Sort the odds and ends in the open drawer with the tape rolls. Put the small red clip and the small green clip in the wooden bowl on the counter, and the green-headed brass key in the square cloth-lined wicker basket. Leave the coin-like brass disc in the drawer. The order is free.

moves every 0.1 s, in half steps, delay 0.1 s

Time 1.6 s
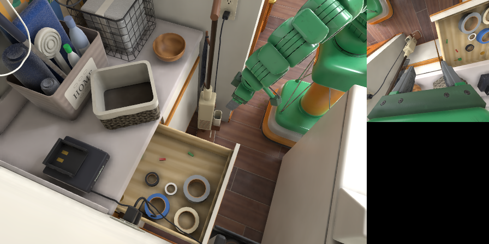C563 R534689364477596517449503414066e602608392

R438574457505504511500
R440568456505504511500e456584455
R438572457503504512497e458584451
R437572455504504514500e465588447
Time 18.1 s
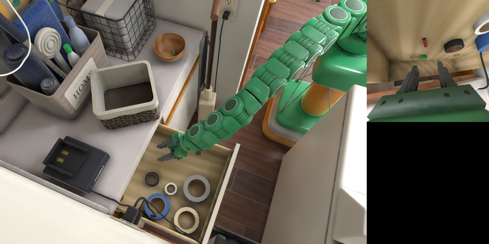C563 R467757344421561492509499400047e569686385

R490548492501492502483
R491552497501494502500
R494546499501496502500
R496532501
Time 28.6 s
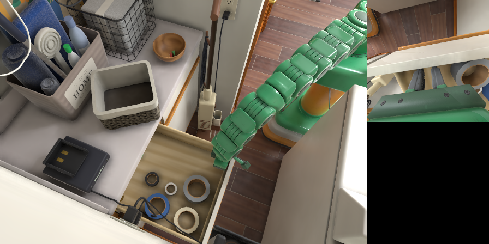C563 R532761332500600500462500407021e580665372

R517500493
R517500493
R516500494
R512500497
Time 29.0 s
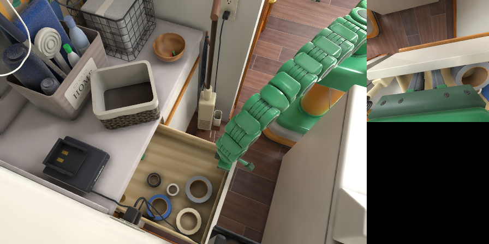C563 R536760331500600500462500407021e582663371

R508500497
hold
hold
hold
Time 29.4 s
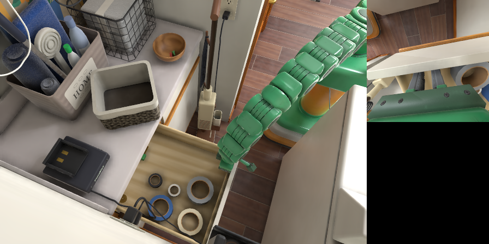C563 R536760330500600500462500407021e582663371

hold
hold
hold
hold
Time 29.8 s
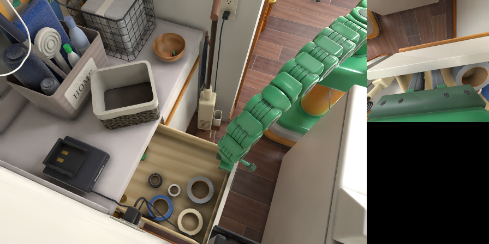C563 R536760330500600500462500407021e582663370

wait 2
R497482502
R488464503501500502503
R470448505500496507500
R453442505500492514511
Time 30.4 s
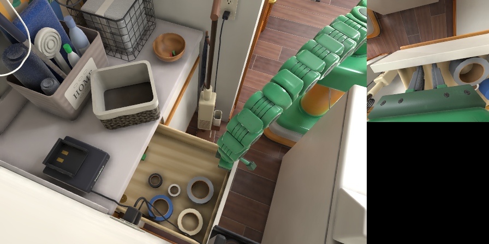C563 R534754331498600500463499407024e582659371

R435446503499490524500
R423458500499486532506
R422474499499484534500
R424490498500484536506
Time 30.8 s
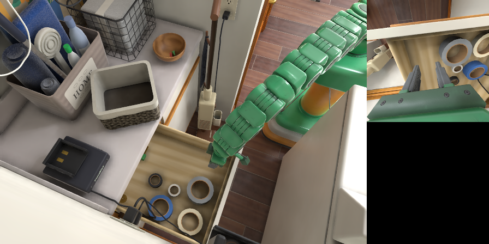C563 R518745331477597498473492404039e582655373

R427504495500482536500
R427512495498482537508
R427520495500482536500
R427526495500480536510e496542498
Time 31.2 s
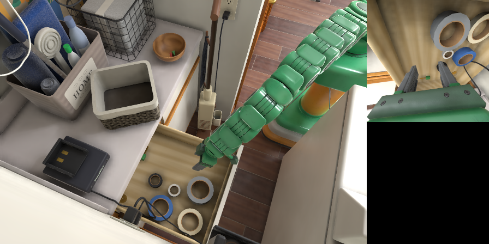C563 R502747330453588494488488401053e581660373

R423532496499478534500
R421538497499476532515
R412542508499474527500
R405544520498472526515
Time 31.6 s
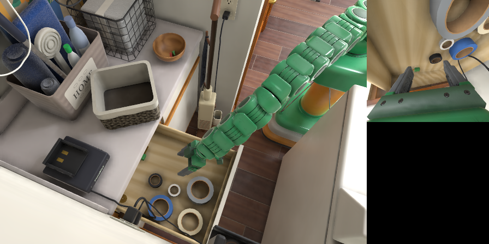C563 R485754330437576485508488401078e576673376

R400538533497476524500
R404538540496480519500
R419530537497484517500
R440520533497488514500
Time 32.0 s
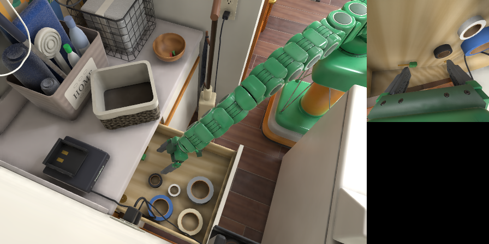C563 R465761338430566474524489404092e564689388

R469514518
R487500506498498504500
hold
hold
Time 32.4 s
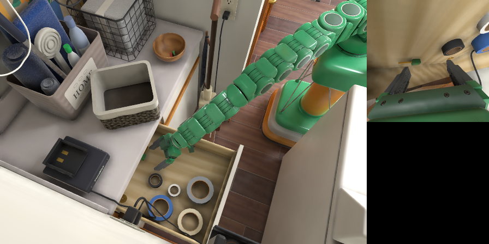C563 R461763340428564472528488405092e562693392

hold
hold
R500502500
hold
hold
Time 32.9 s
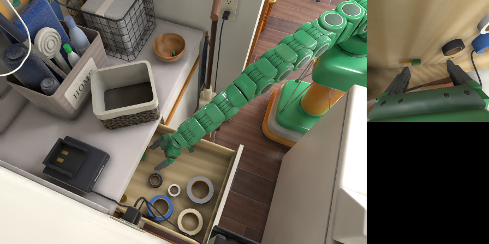C563 R461763340428564472528488405092e562694392

hold
R483506511499496506500
R464514522498494508500
R460516527498496508500
R470516520499496506500
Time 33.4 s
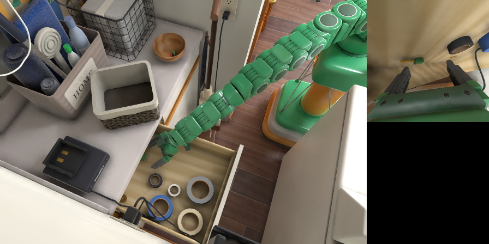C563 R454766344426560469531489406092e559701397

R474510512499498506500
R482516509e495546511
R488512501e499538503
R491508501e500532500
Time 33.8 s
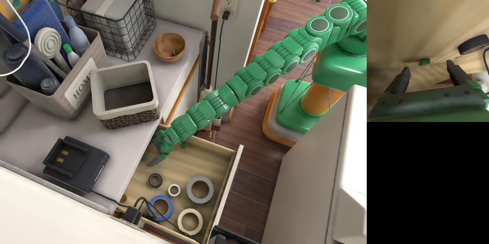C563 R451768345425558468532490406092e557711400

R494508502e502524499
R497508502500500500500e502516499
R502508499e503504493
R507506496502500499500e505492489
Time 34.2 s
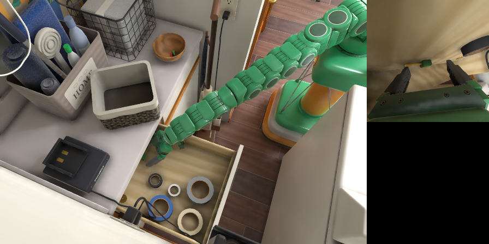C563 R450770346425558468532489406092e558714399

R509504496502500496500e504486488
R514506493504502495500e506486487
R519504490504502495500e506486484
R522502486504500492482e509484482
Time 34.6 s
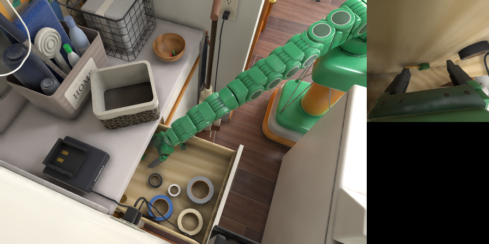C563 R453771344427561470531491405092e559711397

R519500490504500492500e506488484
R514500493506502494484
R509500496
R506500498502500496500
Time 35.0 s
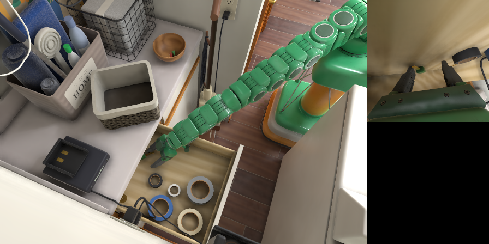C563 R456771342430565472530492405068e560709394

hold
hold
hold
hold
R497500509504504502489
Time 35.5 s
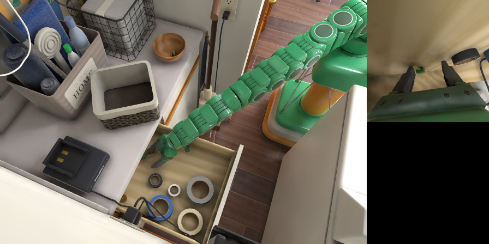C563 R457771342431567473530492405068e560710394

R494500521508510504474
R493502526509512506500
R493502526509510506484
R496502522507508503500
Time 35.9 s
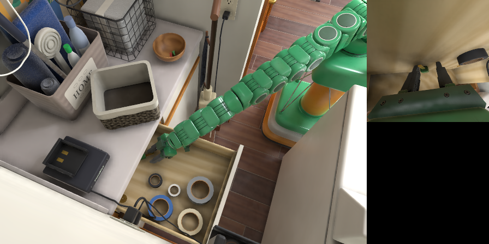C563 R455772347427565480524498403035e562709390

R497500514506506501500
hold
hold
hold
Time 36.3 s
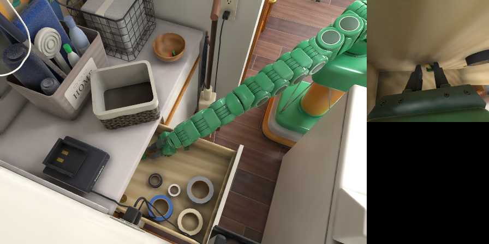C563 R455772349426565485521501402031e563711389

R500500500500500500476
hold
hold
hold
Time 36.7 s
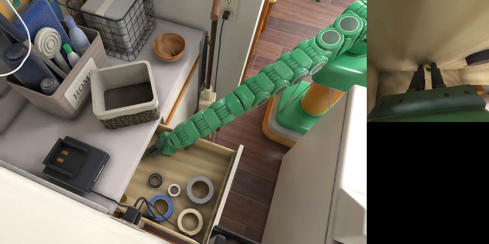C563 R455772349426565485521502402008e563711389

hold
hold
R502500499500500500497
hold
hold
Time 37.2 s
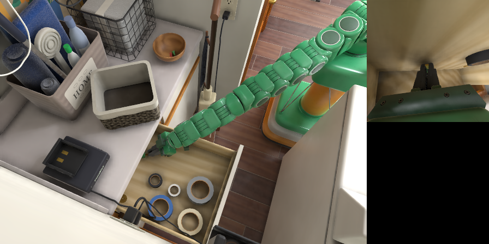C563 R455772349426565485521501402007e563711389

R500500500
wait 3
R503482498500502500500
R509464492499504498500
R524450479495508496500
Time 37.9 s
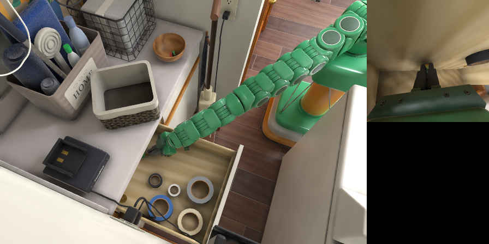C563 R455770349426565486520501402007e564706388

R536446471491514494500
R552442463489518495500e540424452
R557434462489520495500e544416454
R562430464487524494500e546410457
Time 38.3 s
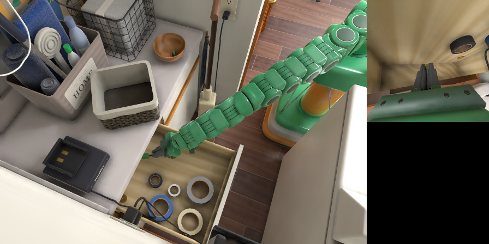C563 R464758342426567488510494401007e572689379

R559420470483528497500e546406465
R553416479479528497500e549414472
R541412490477530498500e546428479
R531424499476530497500e537444487
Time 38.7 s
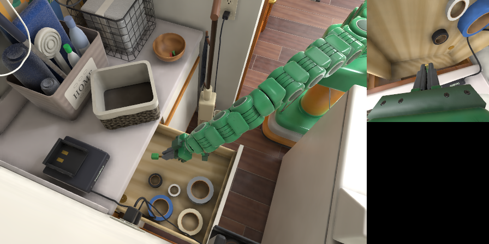C563 R476741336426567493491479403007e582671373

R518428505474528498500
R509434513473528496500
R502440513473528496500
R496444512472526494500
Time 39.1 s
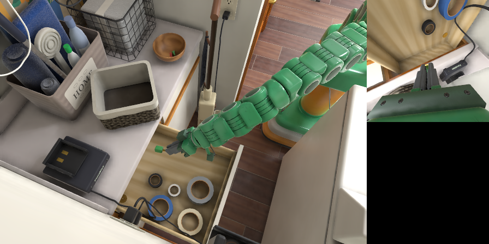C563 R479726338427568495471461413007e586662373

R491444516472526494500
R488444518471526495500
R487444516471524495500
R487448513471522495500
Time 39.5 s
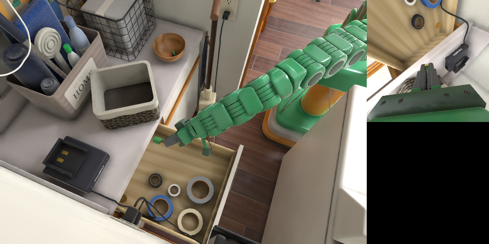C563 R477714341428569494453445430007e585656376

R487446513471522495500
R485444517470524494500
R484446520471524495500
R484450520471524495500
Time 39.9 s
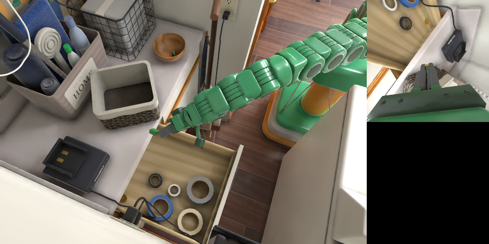C563 R474702345430570490441434453007e583652380

R484450523471524495500
R481452525472526494500
R482456524472526494500
R481458525472524494500
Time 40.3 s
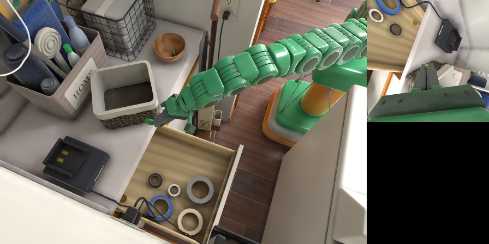C563 R471692349431571488432430480007e580651383

R480460528472524494500
R478464529472524494500
R478464532471526495500
R475472538472526494500
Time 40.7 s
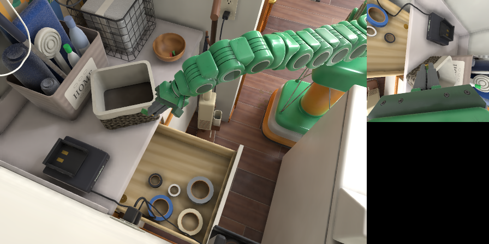C563 R466683355431571485428431508007e575650389

R474474541472526494500
R474478544472526494500
R475484543472526494500
R474492548474528493500
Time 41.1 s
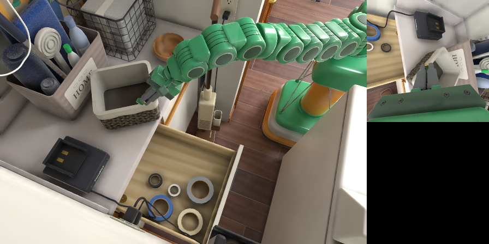C563 R461679364431571484429439536007e569649396

R475498550474526493500
R477504549474526493500
R478508546475526491500
R480512542477522491500
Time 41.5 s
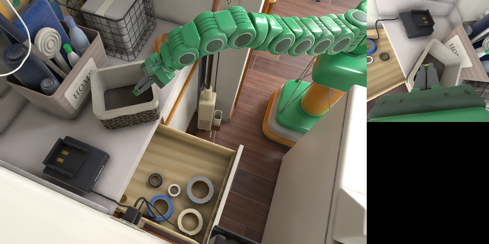C563 R456679375432571484436453561007e564649404

R483514535483518492500
R488510522488512493500
R495504511
hold
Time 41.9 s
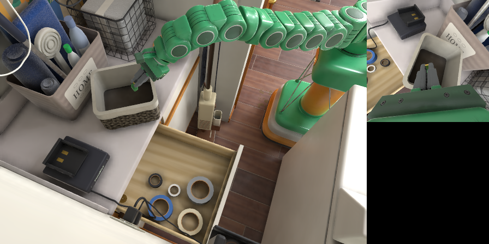C563 R453682381434573483442464573007e561649409

hold
hold
hold
R493510512495508496500
R486526526489514491500
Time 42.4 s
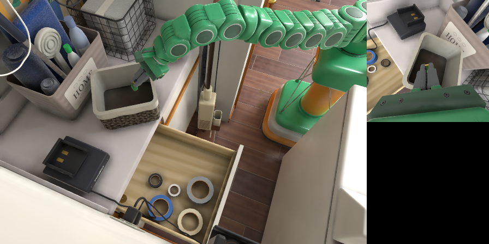C563 R452682382435574484443466575007e560649409

R482550538486518486500
R483570543485520484500
R488578539487518484500
R494576530493514486500e475526531
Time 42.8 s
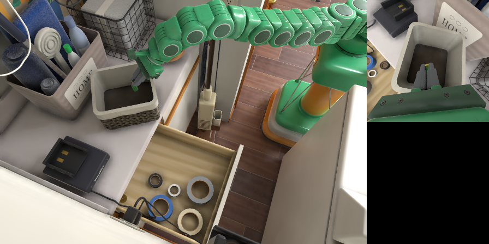C563 R449696390441579485451480585007e553656417

R496560522495510489500e483508525
R497544514498506494500e489510517
R497534507499502496500e492520506
R496524501
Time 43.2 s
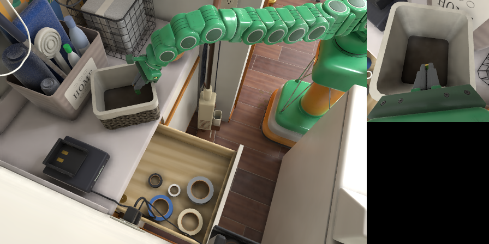C563 R448706393445582486454484587007e550659421

R497516502e493514504
R498510501500500500512e501492504
R498504501e499490503
hold
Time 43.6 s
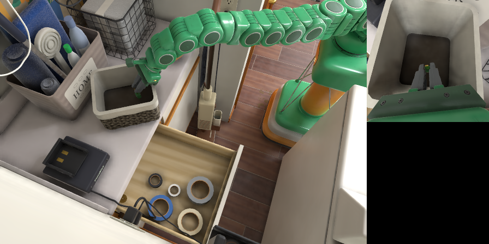C563 R447709394445582486454484588019e549661422

R501498497
hold
hold
hold
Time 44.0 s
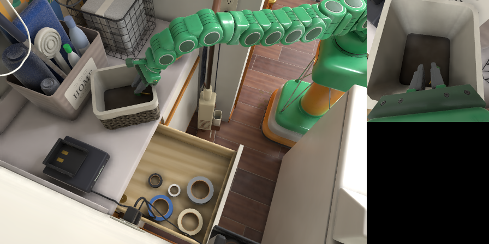C563 R447709394445582486454484588019e549661422

hold
R504482499
R508464497499498503500
R508444487499494506500
R509434477499490506500
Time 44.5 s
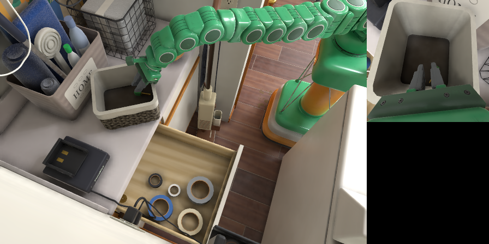C563 R448702392443581484453484587019e552653421

R515428468500486507500
R520426461502482511500e529432490
R531434453505476511500e538430485
R541444446507472510500e541428485
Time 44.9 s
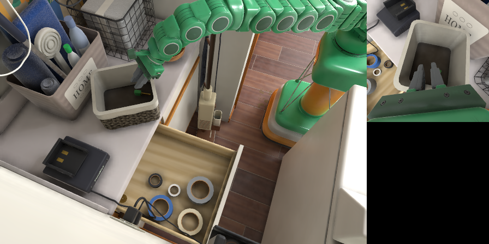C563 R452689385441578479445480581019e557640419

R552464444511470505500
R558480442512468504500
R560492446514466503500
R566502447516466499500
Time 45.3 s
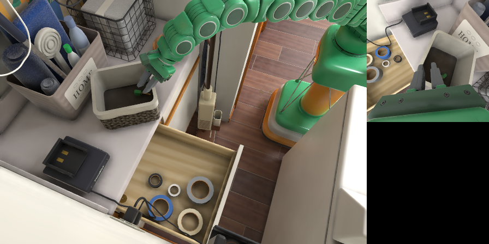C563 R463682373443577472429471564019e565628417

R567502449514466500500
R571512448513466498500
R576512448512464497500
R578516451514464496500
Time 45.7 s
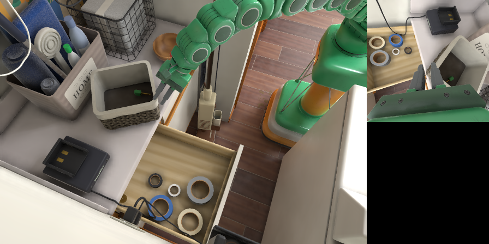C563 R478684361451580467415465540019e573621413

R577522454514466496500
R576528455514466496500
R573532459514466496500
R572534460514466496500
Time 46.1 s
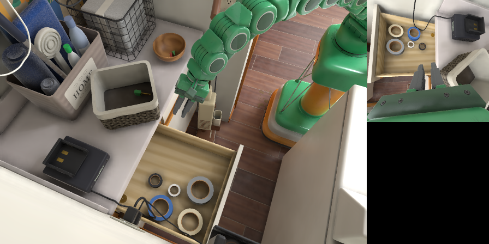C563 R497690350463586464407464510019e579618408

R570532461515466497500
R569532464517466496500
R571532465516466494500
R572536464516466494500
